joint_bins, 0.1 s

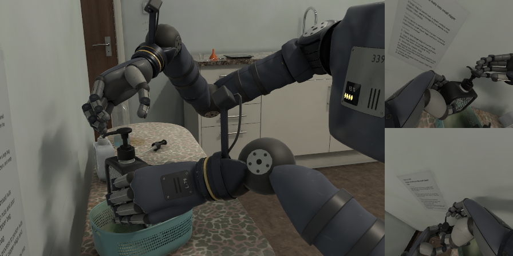R joints 57 32 -41 111 62 -65 81, 556 -6 995, -7 83 -55, 99 1 -10, 46, tips 15 18 124, 21 75 125, 4 84 125, -12 84 122, -27 87 110. L joints 27 33 -39 123 15 -53 102, 548 38 886, 33 -83 -44, -94 -35 -5, 34, tips 15 -21 124, 21 -70 126, 4 -70 125, -12 -70 122, -28 -88 110. Torso joints 572. Camera 555 565 1126, -19 -94 -27, -98 20 -3

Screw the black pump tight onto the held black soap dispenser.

130 127 128 119 144 132 96 114 128 131 128 128 127 128 128 135 128 128 128 128 128 128 128 128 128 128 128 128 128 128 51 128 128 128 128 128 128 128 128 128 128 128 128 128 128 128 128
